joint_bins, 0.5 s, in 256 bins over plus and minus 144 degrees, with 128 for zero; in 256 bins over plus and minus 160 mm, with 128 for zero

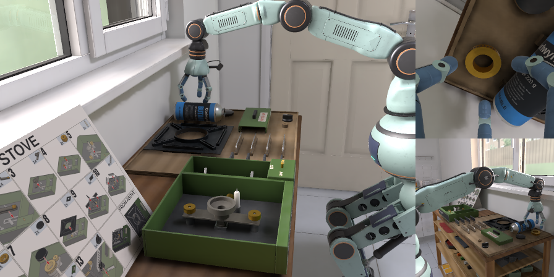R joints 5 53 41 1 72 -94, 673 -58 75, 7 0 -100, 1 100 0, 74, tips 0 -45 147, 39 22 147, -39 23 147. Torso joints 167. Base. Camera 291 1393 497, 21 -91 -37, -98 -22 -3

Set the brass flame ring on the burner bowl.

128 129 128 128 127 128 132 128 128 128 128 128 128 128 128 128 128 128 128 128
